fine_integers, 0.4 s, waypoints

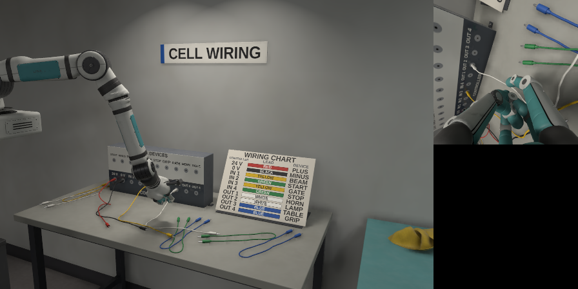R 497 -416 106, 71 8 -70, -63 52 -58, 21, tips 0 28 98, 14 -5 147, -7 -11 122, -8 11 146, -26 -8 109. Base. Camera -720 -1226 643, 89 42 -20, 43 -90 1
49733,-41583,10560,-11965,20646,-4050,2092,0,2837,9825,1369,-469,14667,-717,-1102,12160,-836,1106,14644,-2558,-828,10854,0,0,0

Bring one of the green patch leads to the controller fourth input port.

46859,-46215,5790,-12255,20517,-3909,2263,0,2756,9987,1383,-487,14639,-925,-1314,11835,-846,1137,14659,-2567,-829,10846,-6,3,-1
